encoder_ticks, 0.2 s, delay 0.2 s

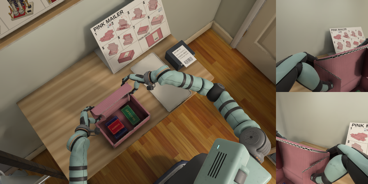R joints 66 32 -29 89 78 -71 76, 621 -6 1040, -3 70 -71, 99 12 7, 31, tips 13 16 105, 18 59 106, 3 59 105. L joints 66 66 -44 92 106 -49 55, 617 172 1039, 0 -70 -71, -99 8 -8, 31, tips 13 -16 105, 18 -60 106, 4 -59 105. Torso joints 218. Base. Camera 217 257 2222, 28 -23 -93, -64 -77 0
2800,2415,1721,3058,2938,1235,2914,31,13,16,105,18,59,106,3,59,105,2798,2797,1550,3097,3254,1491,2679,31,13,-16,105,18,-60,106,4,-59,105,218,0,0,2048

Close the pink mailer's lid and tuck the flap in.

2797,2409,1717,3062,2897,1242,2944,27,13,17,105,18,59,105,3,53,105,2799,2796,1540,3106,3203,1514,2725,26,13,-18,104,18,-57,105,4,-53,105,218,0,0,2048
